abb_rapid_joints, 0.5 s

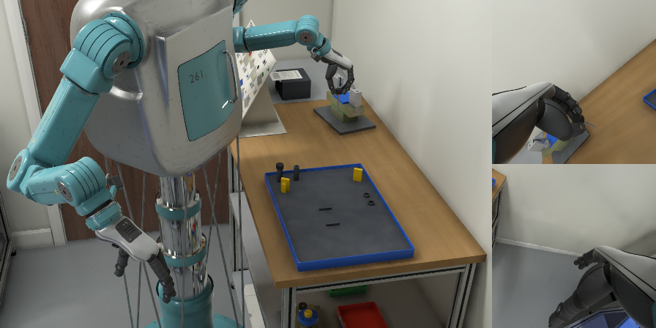R joints -22 29 46 124 53 -83 -15, 287 -482 1093, 0 0 -100, 100 0 0, 96, tips 15 -12 123, 21 106 124, 4 106 125. L joints -38 28 44 126 27 -73 32, 230 543 1058, 0 0 -100, -71 -70 0, 16, tips 15 -31 124, 24 -62 125, 6 -62 125. Torso joints 514. Base. Camera 910 -1150 1888, -44 73 -52, 86 51 -1
T_ROB_R: MoveAbsJ [-22.3,28.8,45.9,123.5,52.8,-82.9,-15.0], vmax, fine, tool0;
T_ROB_R: g_MoveTo 96.0;
T_ROB_R: Set_thumb [15.0,-12.0,123.1];
T_ROB_R: Set_index [21.2,105.6,124.3];
T_ROB_R: Set_middle [4.0,106.3,125.3];
T_ROB_L: MoveAbsJ [-37.6,27.9,44.2,126.5,27.0,-72.9,32.2], vmax, fine, tool0;
T_ROB_L: g_MoveTo 15.6;
T_ROB_L: Set_thumb [15.0,-31.4,123.9];
T_ROB_L: Set_index [24.2,-61.8,124.9];
T_ROB_L: Set_middle [6.2,-62.1,125.2];
Set_torso [514.2];
Set_base [0.0,0.0,0.0];

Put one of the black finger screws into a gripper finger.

T_ROB_R: MoveAbsJ [-22.2,28.9,45.9,123.6,52.8,-83.0,-14.9], vmax, fine, tool0;
T_ROB_L: MoveAbsJ [-16.9,33.7,41.1,111.1,6.4,-96.4,59.1], vmax, fine, tool0;
T_ROB_L: g_MoveTo 0.8;
T_ROB_L: Set_thumb [15.6,-41.8,121.0];
T_ROB_L: Set_index [23.1,-56.7,123.2];
T_ROB_L: Set_middle [6.0,-56.9,123.1];
